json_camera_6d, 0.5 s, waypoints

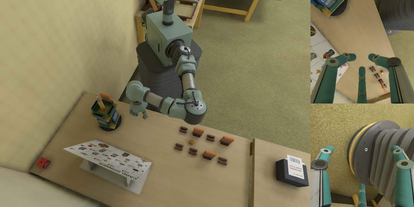R 38 -288 1853, 33 78 53, -3 57 -82, 142, tips 0 -82 147, 71 41 147, -71 41 147. L -83 59 951, 5 50 86, 34 -82 46, 35, tips 0 26 146, 22 -13 146, -22 -13 147. Base. Camera 1820, -1 -53 -85
{"right": {"position": [0.038, -0.288, 1.853], "rotation": [0.945, -0.251, -0.212, -0.032, 0.570, -0.821], "gripper": 0.142, "thumb": [0.000, -0.082, 0.147], "index": [0.071, 0.041, 0.147], "middle": [-0.071, 0.041, 0.147]}, "left": {"position": [-0.083, 0.059, 0.951], "rotation": [-0.939, -0.272, 0.208, 0.340, -0.820, 0.460], "gripper": 0.035, "thumb": [0.000, 0.026, 0.146], "index": [0.022, -0.013, 0.146], "middle": [-0.022, -0.013, 0.147]}, "base": [0.000, 0.000, 0.000]}

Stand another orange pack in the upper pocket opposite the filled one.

{"right": {"position": [0.038, -0.288, 1.853], "rotation": [0.944, -0.252, -0.212, -0.032, 0.571, -0.821], "gripper": 0.142, "thumb": [0.000, -0.082, 0.147], "index": [0.071, 0.041, 0.147], "middle": [-0.071, 0.041, 0.147]}, "left": {"position": [-0.045, 0.095, 0.952], "rotation": [-0.940, -0.269, 0.212, 0.339, -0.819, 0.464], "gripper": 0.035, "thumb": [0.000, 0.026, 0.146], "index": [0.022, -0.013, 0.146], "middle": [-0.022, -0.013, 0.147]}, "base": [0.000, 0.000, 0.000]}
